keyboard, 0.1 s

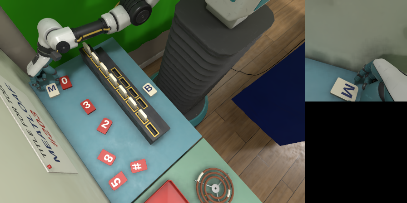R -348 710 347, 14 96 -25, -87 0 -49, 28, tips 15 17 124, 16 77 125, 6 43 74, -10 40 66, -21 39 60. Base. Camera 738, 10 92 38, 99 -11 0

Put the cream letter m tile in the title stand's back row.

> f4
